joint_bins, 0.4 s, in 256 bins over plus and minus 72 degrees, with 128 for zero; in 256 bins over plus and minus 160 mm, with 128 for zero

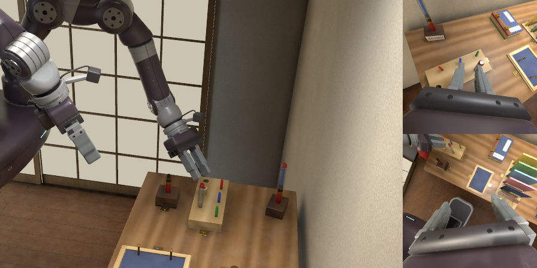R joints 0 -12 1 140 29 34 120, 340 -128 349, 34 27 -90, 61 -79 -1, 94. L joints 13 26 54 81 116 35 24, 544 183 115, 61 -38 -69, -53 -84 0, 26. Torso joints 754. Base. Camera 697 -997 898, -12 87 -49, 98 17 7

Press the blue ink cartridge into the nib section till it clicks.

128 128 128 128 128 128 128 255 126 147 117 112 122 126 139 72 128 128 128 128
